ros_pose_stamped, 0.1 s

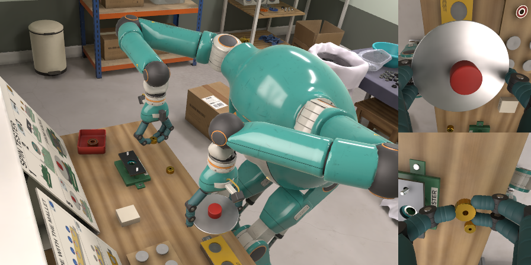R 402 -113 65, 1 0 -100, -97 -23 -1, 16, tips 0 -18 129, 12 15 130, -12 15 131. L 414 273 128, 0 0 -100, 100 0 0, 93, tips 0 58 146, 12 -54 147, -12 -51 147. Base. Camera 804 803 797, -43 -70 -56, -88 46 10
right_pose: {position: {x: 0.4018, y: -0.1128, z: 0.0645}, orientation: {x: -0.784, y: 0.620, z: -0.003, w: 0.003}}
right_gripper: {position: 0.0163}
right_thumb: {thumb_x: 0.0000, thumb_y: -0.0182, thumb_z: 0.1287}
right_index: {index_x: 0.0115, index_y: 0.0153, index_z: 0.1305}
right_middle: {middle_x: -0.0115, middle_y: 0.0152, middle_z: 0.1307}
left_pose: {position: {x: 0.4140, y: 0.2732, z: 0.1276}, orientation: {x: -0.708, y: -0.706, z: -0.002, w: 0.001}}
left_gripper: {position: 0.0932}
left_thumb: {thumb_x: 0.0000, thumb_y: 0.0581, thumb_z: 0.1456}
left_index: {index_x: 0.0115, index_y: -0.0537, index_z: 0.1472}
left_middle: {middle_x: -0.0115, middle_y: -0.0507, middle_z: 0.1471}
base: {forward: 0.0000, left: 0.0000, turn_left: 0.000}

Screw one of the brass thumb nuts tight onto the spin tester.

right_pose: {position: {x: 0.4457, y: -0.1115, z: 0.0685}, orientation: {x: -0.894, y: 0.447, z: -0.007, w: 0.003}}
right_gripper: {position: 0.0015}
right_thumb: {thumb_x: 0.0000, thumb_y: -0.0110, thumb_z: 0.1258}
right_index: {index_x: 0.0115, index_y: 0.0083, index_z: 0.1272}
right_middle: {middle_x: -0.0115, middle_y: 0.0082, middle_z: 0.1274}
left_pose: {position: {x: 0.4141, y: 0.2734, z: 0.1281}, orientation: {x: -0.708, y: -0.706, z: -0.002, w: 0.001}}
left_gripper: {position: 0.0779}
left_thumb: {thumb_x: 0.0000, thumb_y: 0.0419, thumb_z: 0.1461}
left_index: {index_x: 0.0115, index_y: -0.0409, index_z: 0.1482}
left_middle: {middle_x: -0.0115, middle_y: -0.0442, middle_z: 0.1476}
